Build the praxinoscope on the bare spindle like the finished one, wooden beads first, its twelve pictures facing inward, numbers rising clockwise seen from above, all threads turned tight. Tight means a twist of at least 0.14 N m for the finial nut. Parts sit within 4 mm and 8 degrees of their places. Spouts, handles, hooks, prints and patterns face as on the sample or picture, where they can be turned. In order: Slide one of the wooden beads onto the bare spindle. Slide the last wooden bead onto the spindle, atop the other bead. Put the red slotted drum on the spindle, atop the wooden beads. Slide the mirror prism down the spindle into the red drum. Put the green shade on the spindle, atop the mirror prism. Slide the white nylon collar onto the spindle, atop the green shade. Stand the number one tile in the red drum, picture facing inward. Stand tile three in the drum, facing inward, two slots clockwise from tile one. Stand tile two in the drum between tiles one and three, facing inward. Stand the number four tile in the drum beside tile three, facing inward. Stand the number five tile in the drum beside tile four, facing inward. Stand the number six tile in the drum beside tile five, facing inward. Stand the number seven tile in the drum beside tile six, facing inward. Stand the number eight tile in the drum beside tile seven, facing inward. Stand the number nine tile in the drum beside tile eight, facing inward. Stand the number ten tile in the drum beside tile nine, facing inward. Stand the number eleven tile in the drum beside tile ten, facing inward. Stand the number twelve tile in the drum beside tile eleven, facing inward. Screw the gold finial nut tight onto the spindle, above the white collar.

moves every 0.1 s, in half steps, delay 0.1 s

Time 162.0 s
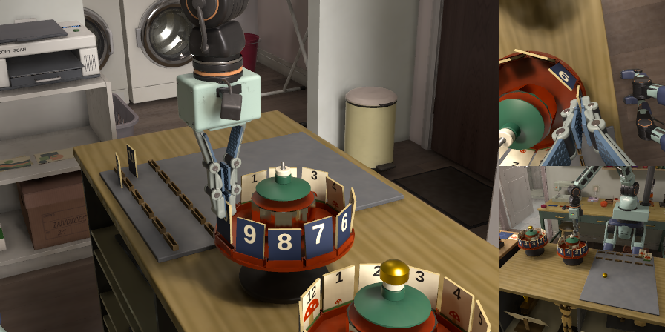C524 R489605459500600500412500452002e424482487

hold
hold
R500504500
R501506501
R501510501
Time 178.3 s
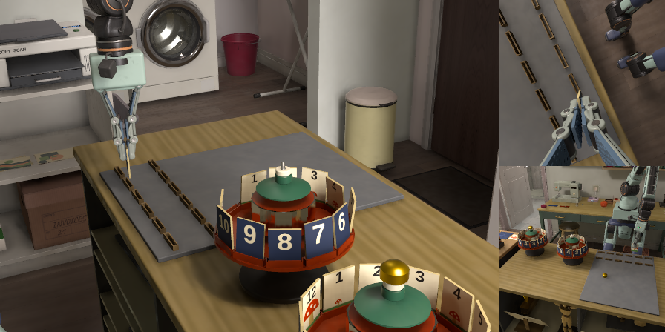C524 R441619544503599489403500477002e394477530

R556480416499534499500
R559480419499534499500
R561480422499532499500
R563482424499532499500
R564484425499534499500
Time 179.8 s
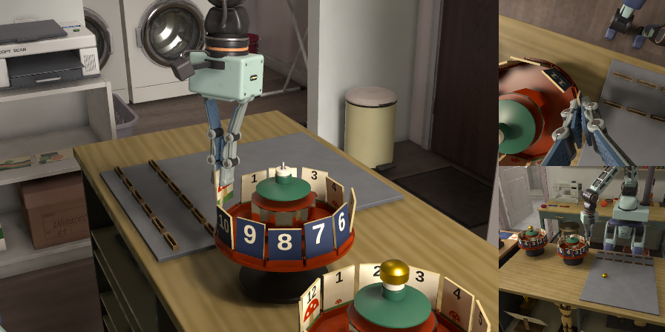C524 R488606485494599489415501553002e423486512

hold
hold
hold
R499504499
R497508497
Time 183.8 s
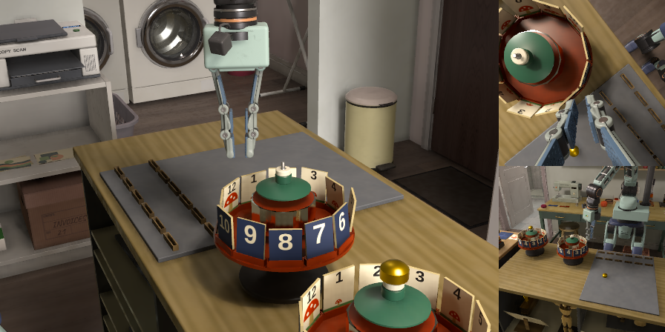C524 R495597495501599490400501495016e419482509

R513506529503462500500
R513506529503462500500
R513506529503464500500
R511508529501462501500
R511510529501462501500
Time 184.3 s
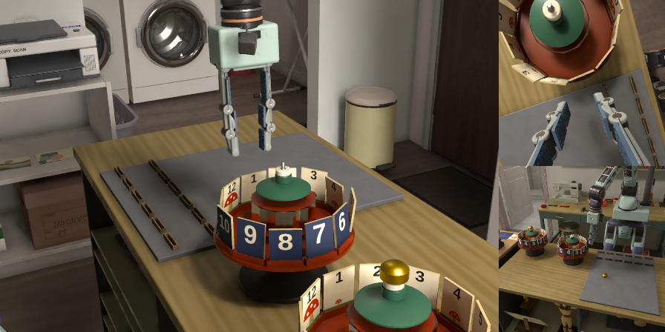C524 R498599502504600493408501461041e421483508

R512512527503464500500
R512512527503464500500
R511514526501464501500
R511514526501462501500
R511516526501462501500
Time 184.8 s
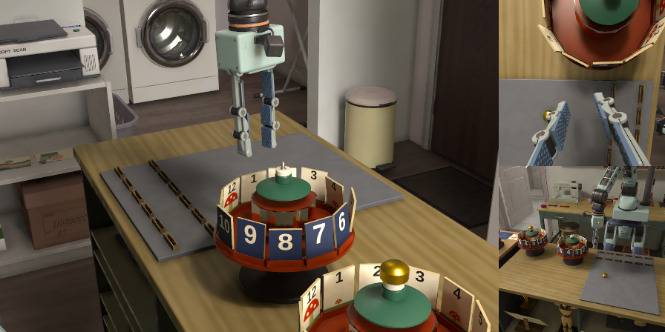C524 R501602510505600495427500431041e424485508

R511516523501462501500
R512516524503462500500
R511518526503462500500
R511520523500464500500
R511520523500464500500
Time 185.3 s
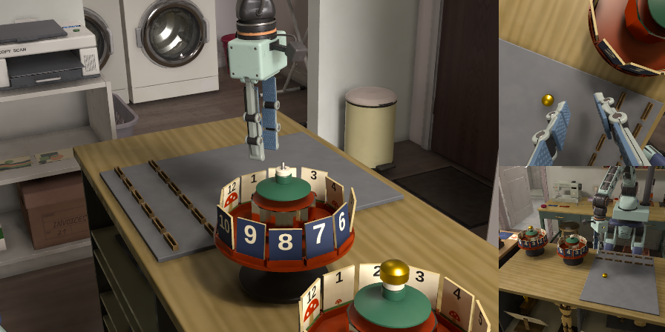C524 R504607517505600498457501410041e428489507

R508520523501464501500
R509520521501462501500
R509520521501462501500
R509522521501464501500
R509522521500462500500
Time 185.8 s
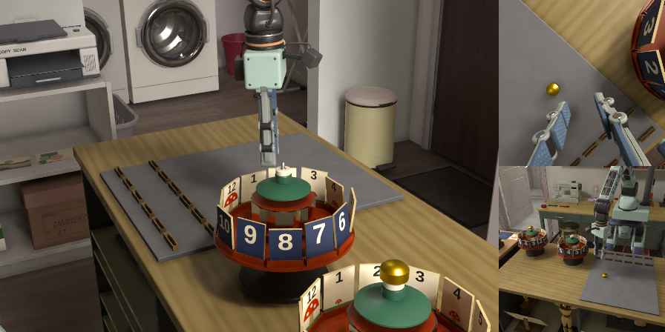C524 R507612523504600500490500400041e433493506

R508522520500462500500
R508520520501464501500
R509522521500464503500
R509522521499464501500
R509522521500462500500
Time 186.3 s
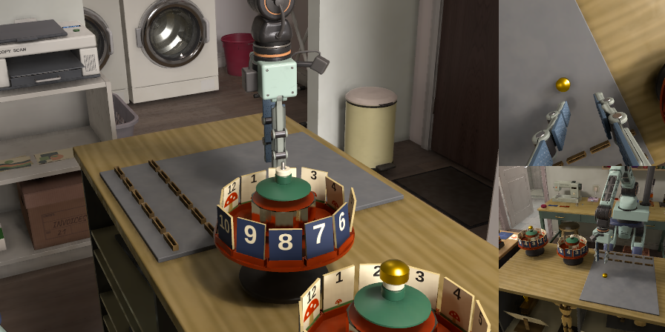C524 R510618528502600501525500403041e438500506

R508522520500462500500
R509522519500462500500
R508522523500464503500
R508520520499466501500
R509518519500468500500
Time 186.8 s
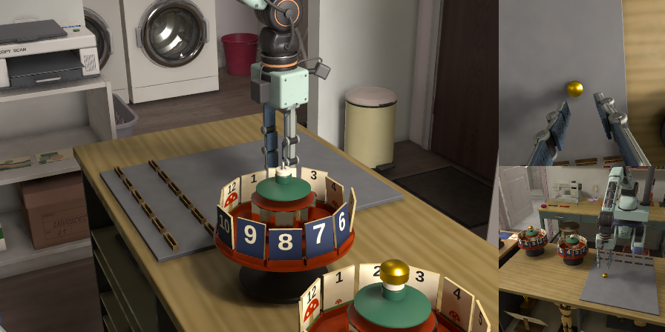C524 R512624534500600500558500418041e443507507

R507514516500474500500
R504510510500482500500
R503506506500490500500
R501502501
hold
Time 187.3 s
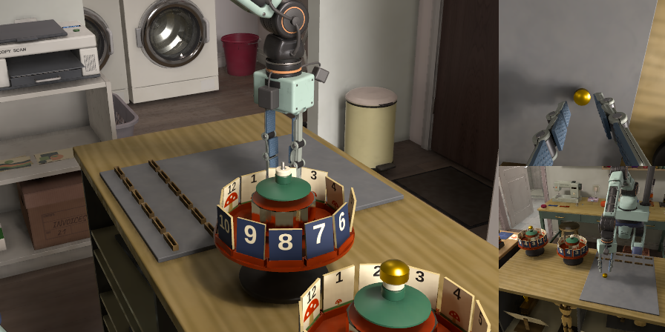C524 R513628538500600500574500432041e445511508

hold
R500502500
R500514500
R499530499
R500536500
R500536500
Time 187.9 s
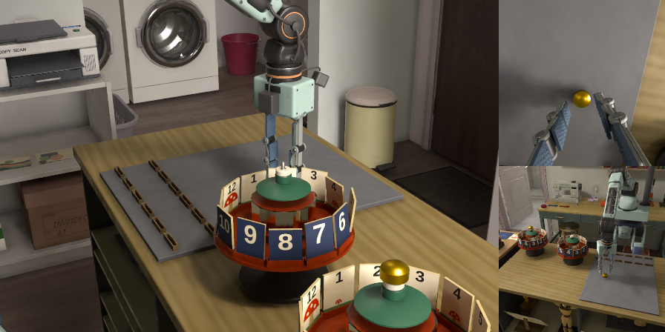C524 R513631538500600500574500432041e446513508

R500528500
R500520500
R500510500
hold
hold
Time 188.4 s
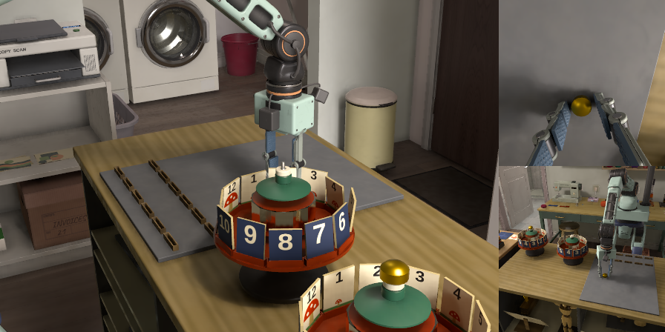C524 R513637538500600500573500432041e447517509

R500500500500498500480
hold
hold
hold
hold
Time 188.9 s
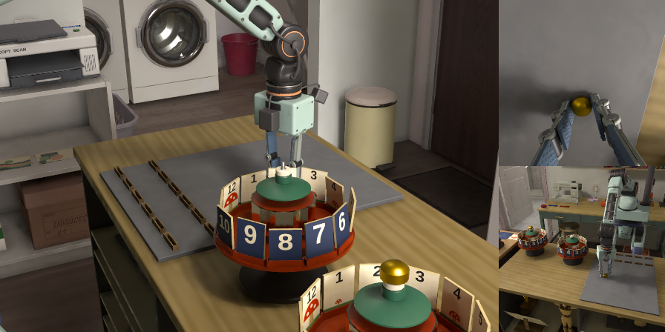C524 R513638538500600500574500433029e447517509

hold
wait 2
R500484500
R500464497
R499442482500492500500
R498432466500482500500
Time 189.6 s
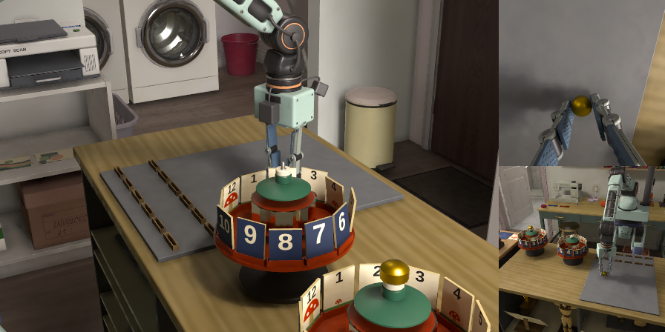C524 R513633537500600500575500433029e447515509

R500436456500472500500
R498446455501464501500e488466453
R498452458501460501500e488470453
R497452456500460500500e487470460
R497450456500460500500
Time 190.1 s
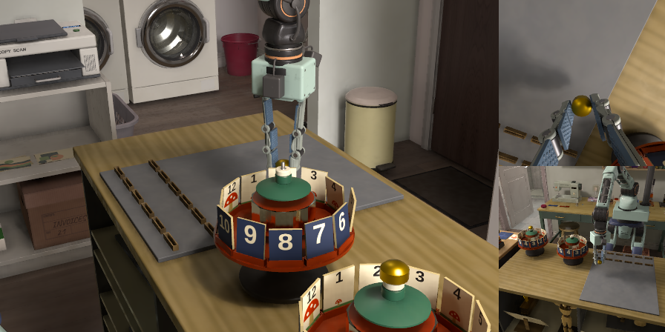C524 R513617525500600500591500459029e442504498

R498452458499462501500
R498452458499462501500
R500452456500462500500
R498454452500462500500
R498456452501462501500
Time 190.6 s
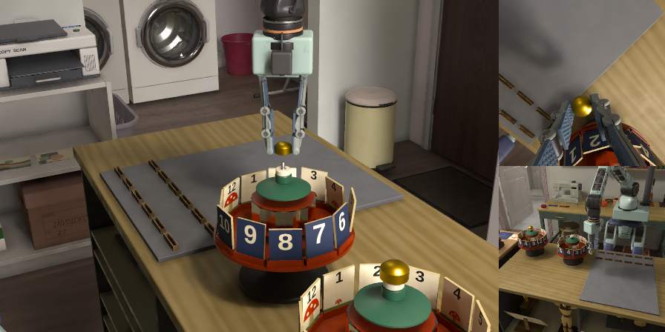C524 R512604513500600500600500495029e438496489

R498460452501462501500
R500460448500460500500
R497464445500460500500
R496466443500462500500
R497470442500462500500
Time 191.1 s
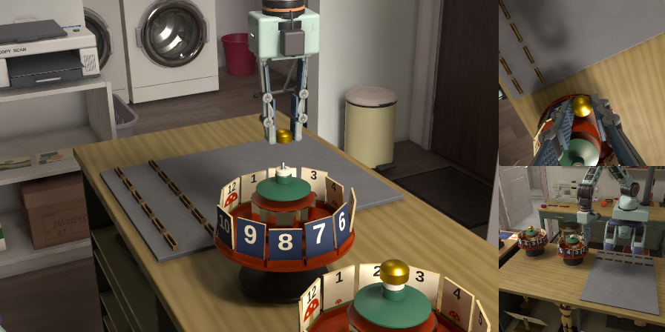C524 R512593499500600500595500531029e433491479

R499474443500462500500
R499476441500460500500
R497478439500460500500
R497480436500460500500
R497484439500462500500
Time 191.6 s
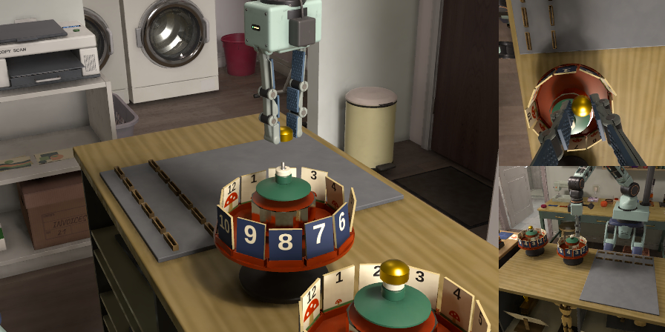C524 R511586483500600500577500563029e429489470

R499490443500466500500
R498498452500470500500
R498508469499478501500
R498514486500486500500
R500512497499492499500
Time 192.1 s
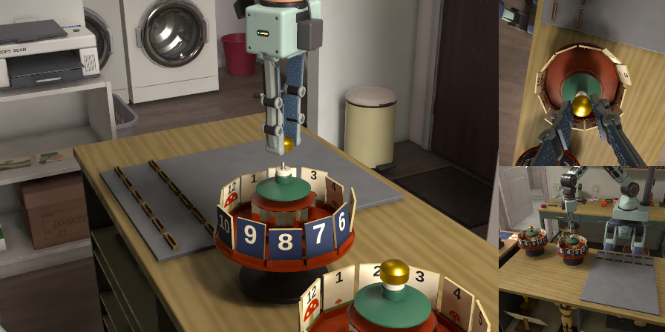C524 R510586470500600500557500582029e427490462

hold
hold
hold
R500508500
R500514500501500501500
R500516500
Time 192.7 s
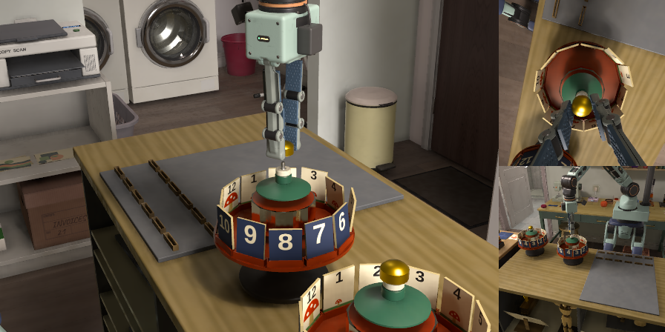C524 R510587470501600499556500583029e427490462

R501514499
R500510500
R500508500
R500506500
R500504500500508500500
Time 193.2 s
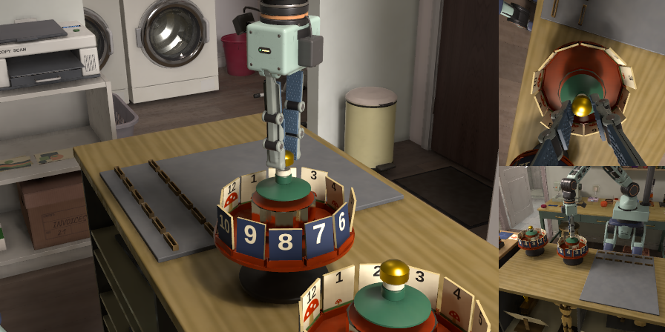C524 R510591470500600500555500583029e428492461

R501500499500546500500
R501500499500586500500
R501500499497606500500
R501500499497610500500
R501500499497610500500
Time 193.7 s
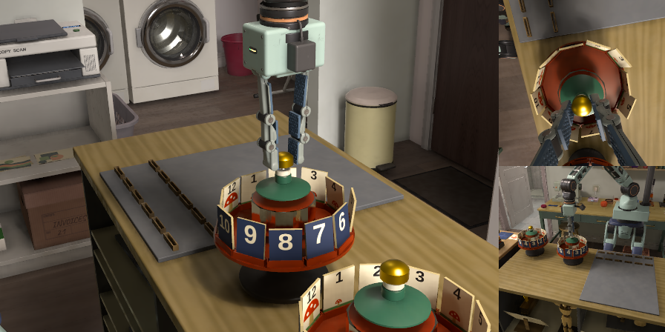C524 R510591470500600500590500543029e428490465

R501502499499610501500
R503502500499608501500e502496520
R503500500499610501500
R503500500499610499500
R503500500499608499500
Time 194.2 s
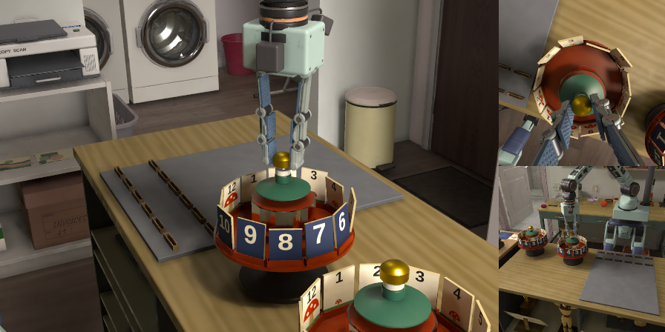C524 R510591470500600500583501444029e429489472

R503502500499610501500
R504502499499610501500
R504502499499610499500
R504502499499610499500
R503502497497610500500
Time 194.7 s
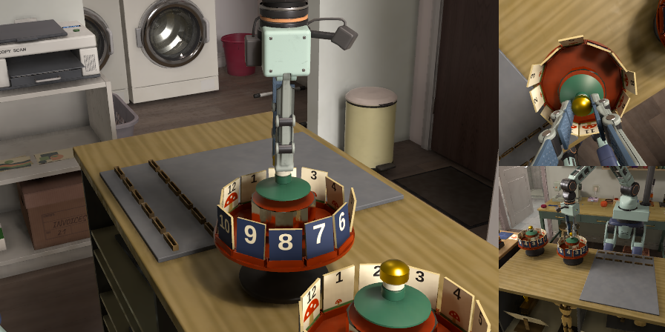C524 R510591470500600500495500400029e430488479

R501502499499610501500
R501502499499610501500
R501502499497610500500
R501500499497608500500
R501500499497610500500
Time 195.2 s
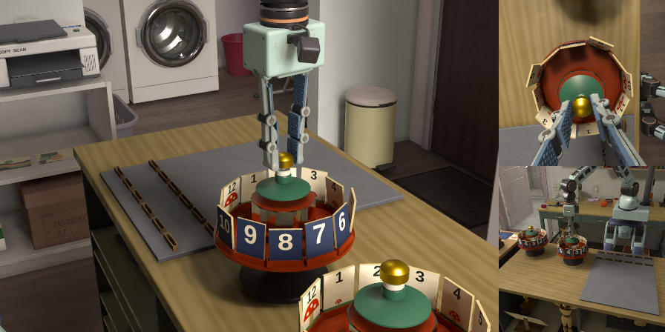C524 R510591470500600500412500452029e431488487

R501500499499612501500
R501500499499610501500
R501502499499612501500
R501502499499608501500
R503500497499610501500
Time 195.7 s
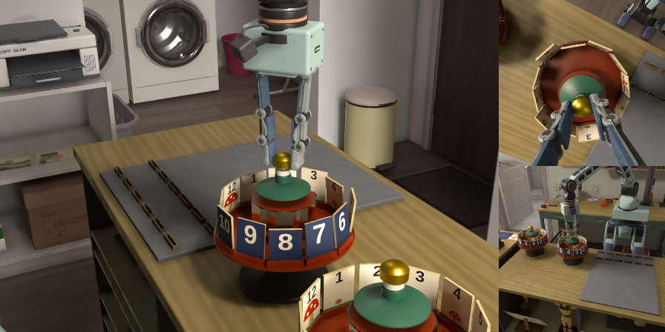C524 R510591470500600501414500552029e432490494

R503502497499604501510e505510520
R503502497499566501508
hold
hold
hold
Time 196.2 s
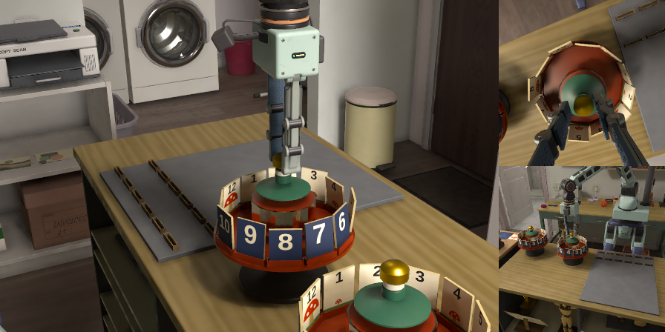C524 R511592470500600500468500595037e433492498

R499500501
hold
hold
hold
R500500500500456500500
R500500500500410500500
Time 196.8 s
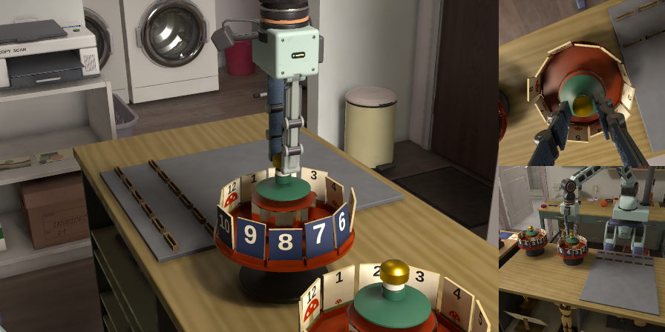C524 R510592470500600500463500593037e433491499

R501498499501392499500
R500500500501388499500
R500500500501390499500
R500500500500392500500
R500500500500392500500
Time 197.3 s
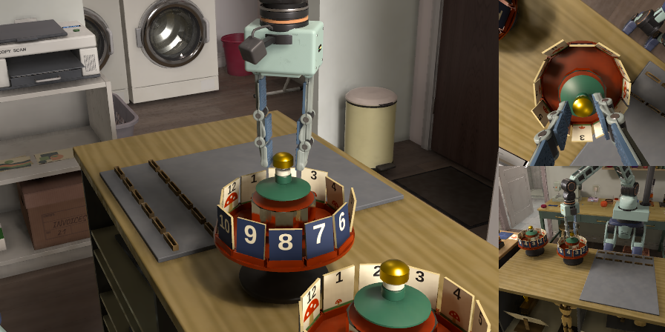C524 R510592470500600500402500518037e432489492

R500500500501392499500
R499500499501390499500
R499500499500390500500
R500500500500390500500
R501500501501390501500
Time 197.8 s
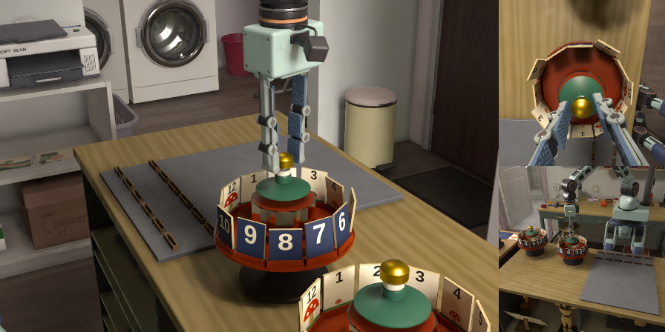C524 R510592470500600500434500425037e430488485

R500500500501392501500
R500500500501390499500
R500500500501390499500
R500500500500392500500
R500500500500390500500
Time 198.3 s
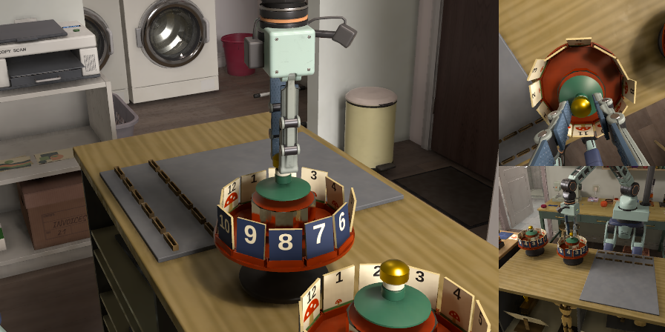C524 R510592470500600500530500405037e429488478

R500500500501390501500
R499500499501388501500e497506465
R500500500501390499500
R500500500501392499500
R500500500500392500500
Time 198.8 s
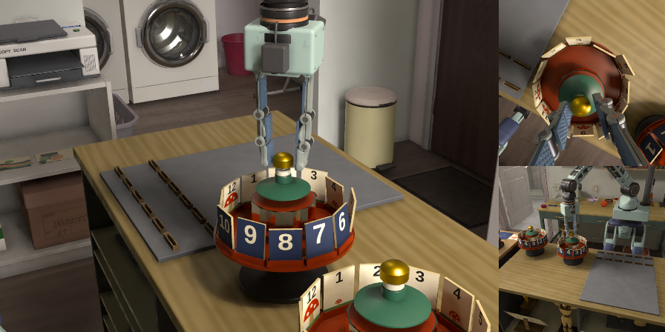C524 R510591470500600500597500478037e429489470

R500502500500392500500
R500500500503392500500
R500500500503392500500
R500500500500396500483
R500500500500434500500
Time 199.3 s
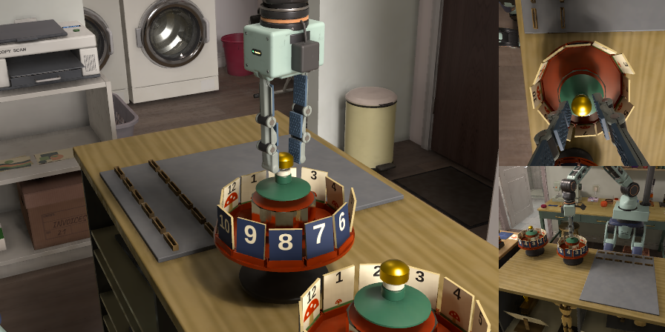C524 R510592470500600500570500571037e428491463

R500500500500478500500
hold
hold
hold
R500500500500546500500
R500500500500592500500
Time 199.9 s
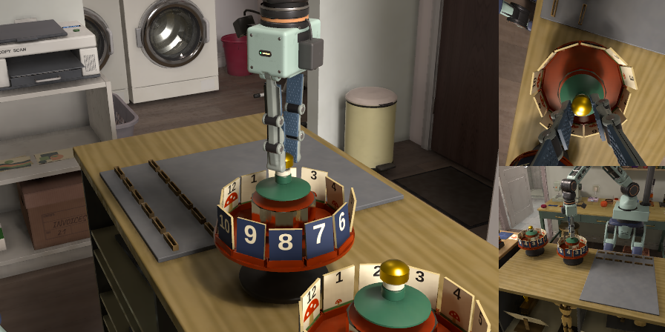C524 R510592470500600500558500581029e428492461

R500500500500610500500
R500500500497612500500
R500500500497610500500
R501500501499608501500
R501500501500610500500
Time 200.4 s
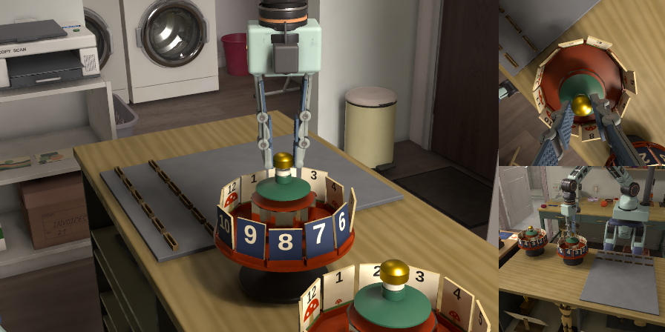C524 R510592470500600500600500493029e428489468

R503500500499612501500
R503500500499608501500e504500521
R503500500497610500500
R503500500499612499500
R504500499499610499500
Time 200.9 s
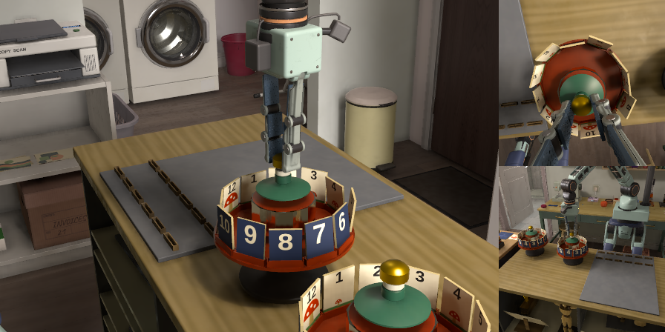C524 R510592470499600500545500411029e429488475

R504500499499610499500
R504502499497610500500
R504502499497612500500
R504500499497610500500
R504500496499610499500
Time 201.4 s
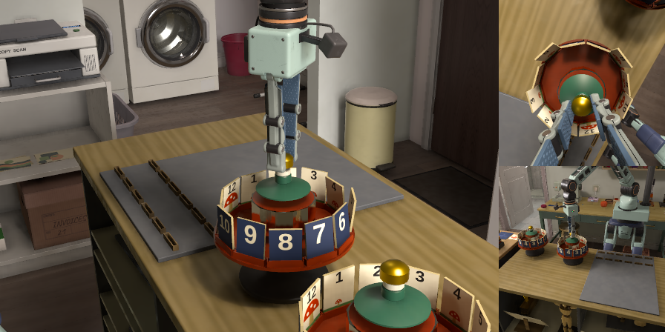C524 R510592471500600500446500416029e430488483

R504500496499610499500
R504500496497610500500
R503500497499610501500
R502500496499610501500
R502500496497610500500
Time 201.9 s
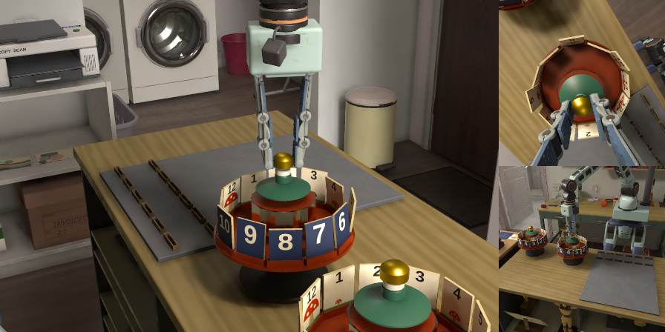C524 R510592471500600501400500502029e431489490

R502500496496612501500
R502500496497610503500
R502500496499608501500
R502500496499602501510e504506518
R500500497499566501508
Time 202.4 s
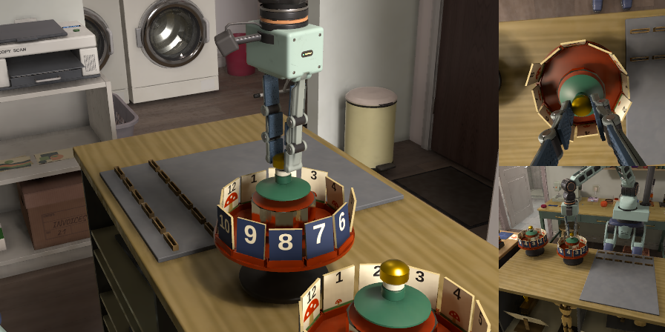C524 R510592471500600501450500587029e433491497

hold
hold
hold
hold
R500502500500454500500
R500502500501408499500
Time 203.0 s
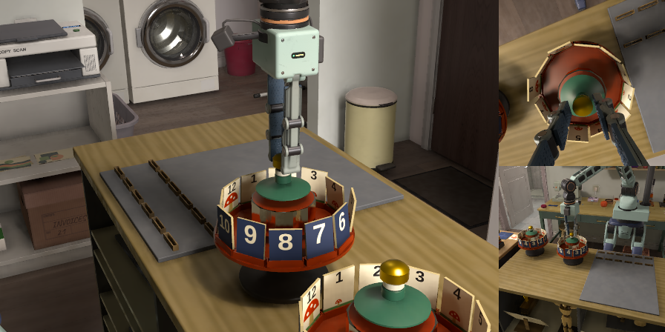C524 R510592470500600500467500594037e433491499

R501500499501392499500
R499498499500390500500
R500500500500392500500
R500500500501392499500
R500500500501390499500
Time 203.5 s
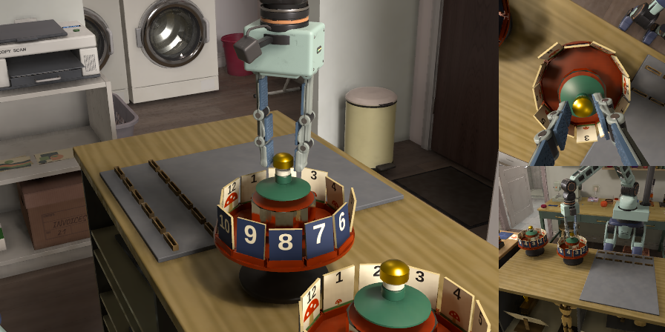C524 R510592470500600500404500528037e432489492

R500500500500392500500
R500500500500392500500
R500500500503392500500
R499500499503390500500
R500500500500390500500
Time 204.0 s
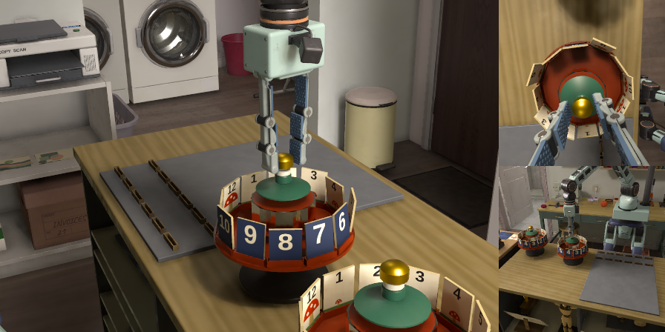C524 R510592470500600500426500433037e431488485

R500500500500392500500
R500500500501390499500
R500500500501390499500
R500498500500390500500
R500500500500390500500
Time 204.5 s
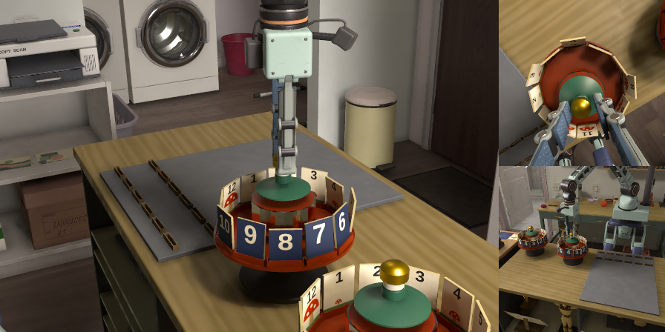C524 R510592470500600500520500402037e429488478

R500500500501390501500
R500500500501392501500
R500500500501390499500e495506466
R500500500501390499500
R499500499500388500500
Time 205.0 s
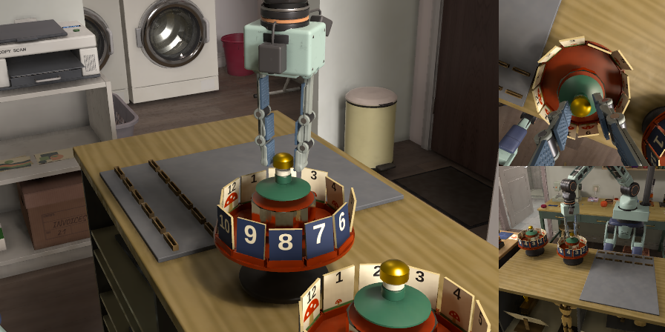C524 R511592470500600500594500466037e429489470

R500500500500392500500
R500500500501392499500
R500500500503390500500
R500502500501398501483
R500502500500436500500
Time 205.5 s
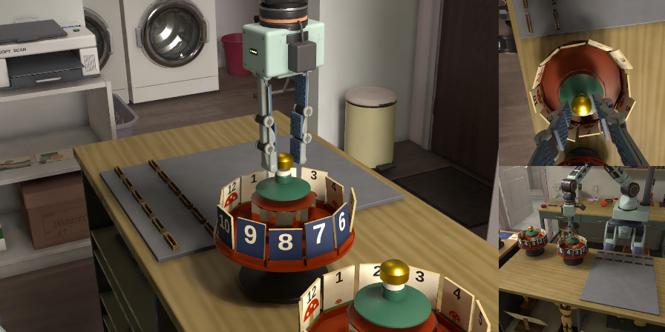C524 R510592470500600500577500564037e428491463

hold
R500498500500496500500
hold
hold
hold
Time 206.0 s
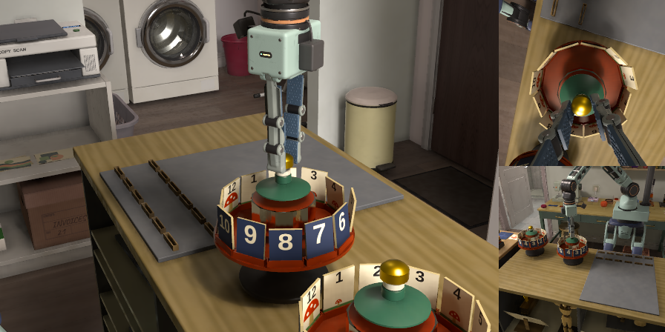C524 R511592470500600500555500583029e428492461

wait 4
R499498501500546500500
R499498501500592500500
R499498501499610501500
R499498501499608501500
R500498503497610500500
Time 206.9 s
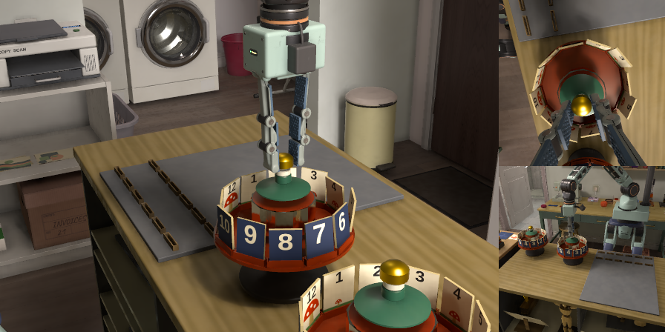C524 R510592470500600500590500543029e428491465

R501498501497612500500
R501498501500612500500
R501498501500610500500
R503498503500610500500e504498521
R504498502499610501500
